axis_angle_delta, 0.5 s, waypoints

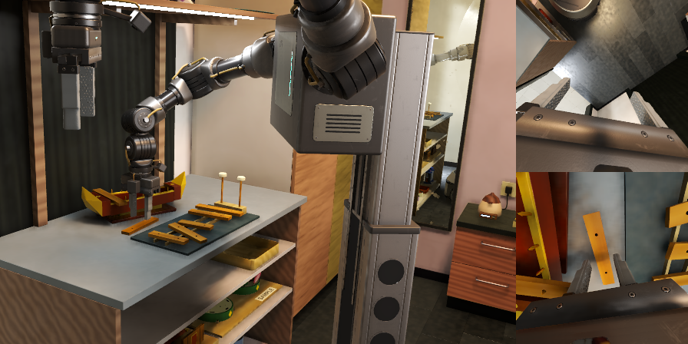R 475 -421 43, 0 0 -100, -86 51 0, 41. L 497 393 467, 0 0 -100, 0 100 0, 110. Base. Camera 350 1194 588, -14 -96 -24, -99 13 5

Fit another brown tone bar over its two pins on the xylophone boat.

right position: 0.0 0.0 -2.1; rotation: -0.23 -0.52 0.82 0.2
base: 0.0 0.0 0.0
